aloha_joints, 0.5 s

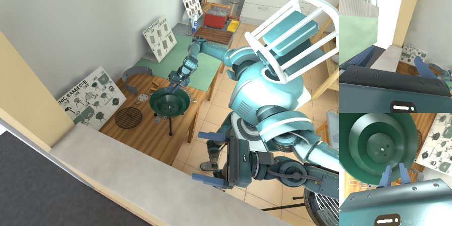R joints 79 56 -71 131 -115 95 -23, 431 -205 271, 46 -4 -89, 89 7 45, 22. L joints 57 126 -37 141 66 -8 -125, 394 320 530, 95 -30 -7, -30 -95 1, 110. Torso joints 500. Base. Camera 488 498 941, -4 -62 -78, -100 7 0
[0.996, 2.194, -0.647, 2.455, 1.160, -0.140, -2.179, 1.00, 1.380, 0.974, -1.241, 2.289, -2.009, 1.661, -0.405, 0.20, 0.500, 0.000, 0.000, 0.000]

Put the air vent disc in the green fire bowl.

[0.996, 2.193, -0.647, 2.455, 1.160, -0.141, -2.179, 1.00, 1.391, 1.104, -1.242, 1.983, -1.954, 1.528, -1.065, 0.20, 0.500, 0.000, 0.000, 0.000]
